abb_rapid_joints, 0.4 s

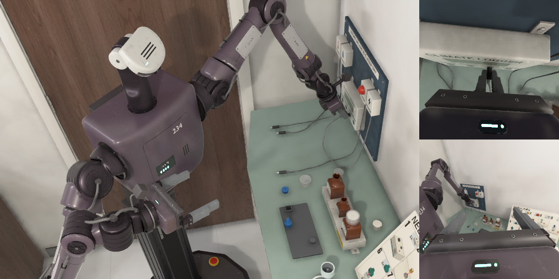R joints 30 51 17 135 -67 33 -91, 365 -98 558, 18 97 -16, 98 -18 3, 110. L joints -4 122 -71 103 5 -6 -31, 252 700 143, 32 39 -86, 77 -64 0, 11. Torso joints 853. Base. Camera 964 -503 1407, -57 44 -70, 71 69 -14
T_ROB_R: MoveAbsJ [29.9,51.4,17.1,135.0,-67.1,33.3,-91.2], vmax, fine, tool0;
T_ROB_R: g_MoveTo 110.0;
T_ROB_L: MoveAbsJ [-4.5,122.5,-71.3,102.8,4.6,-6.0,-31.4], vmax, fine, tool0;
T_ROB_L: g_MoveTo 10.6;
Set_torso [852.6];
Set_base [0.0,0.0,0.0];

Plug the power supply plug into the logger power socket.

T_ROB_R: MoveAbsJ [29.7,51.4,17.4,135.0,-67.2,33.4,-91.3], vmax, fine, tool0;
T_ROB_L: MoveAbsJ [-4.4,122.8,-71.4,103.4,4.5,-6.1,-31.3], vmax, fine, tool0;
T_ROB_L: g_MoveTo 32.6;
Set_base [-0.1,-0.1,0.0];
